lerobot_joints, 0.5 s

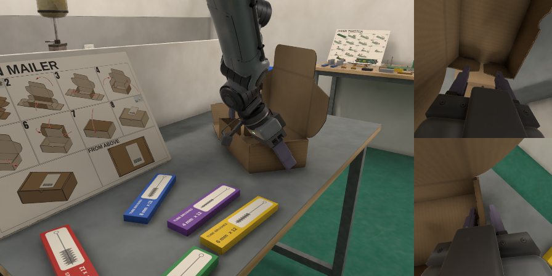R joints 58 27 -113 86 -18 -50 112, 502 -112 776, 57 2 -82, 20 -97 12, 30. L joints 74 22 -113 87 -60 -13 78, 434 112 831, 0 0 -100, -97 -23 0, 60. Torso joints 519. Base. Camera 263 -841 1099, 6 94 -34, 100 -6 1
{"right_j1.pos": 58.3, "right_j2.pos": 26.6, "right_j3.pos": -113.0, "right_j4.pos": 85.6, "right_j5.pos": -18.1, "right_j6.pos": -50.3, "right_j7.pos": 111.7, "right_grip.pos": 32, "left_j1.pos": 74.0, "left_j2.pos": 21.7, "left_j3.pos": -113.1, "left_j4.pos": 87.2, "left_j5.pos": -60.2, "left_j6.pos": -13.3, "left_j7.pos": 78.4, "left_grip.pos": 63, "t1.pos": 519.1, "forward.pos": 0.0, "left.pos": 0.0, "turn_left.pos": 0.0}

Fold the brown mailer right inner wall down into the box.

{"right_j1.pos": 57.4, "right_j2.pos": 24.9, "right_j3.pos": -113.8, "right_j4.pos": 83.6, "right_j5.pos": -16.8, "right_j6.pos": -51.9, "right_j7.pos": 111.5, "right_grip.pos": 32, "left_j1.pos": 74.1, "left_j2.pos": 22.0, "left_j3.pos": -113.1, "left_j4.pos": 87.6, "left_j5.pos": -60.3, "left_j6.pos": -13.4, "left_j7.pos": 78.4, "left_grip.pos": 63, "t1.pos": 518.5, "forward.pos": 0.0, "left.pos": 0.0, "turn_left.pos": 0.0}
